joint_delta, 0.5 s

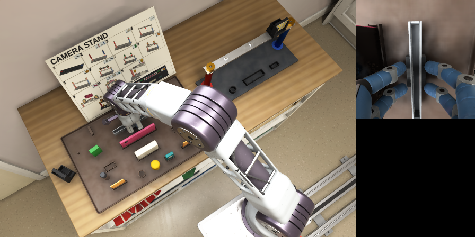R joints -22 40 97 1 43 23, 823 226 38, 0 1 -100, 100 -1 0, 26, tips 18 -21 147, 18 21 147, -18 21 147, -18 -21 147. Torso joints 420. Camera 418 272 1097, 29 -19 -94, -54 -84 0

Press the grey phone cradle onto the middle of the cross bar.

R500503500500498505490t500505500i500494500m500494500r500505500
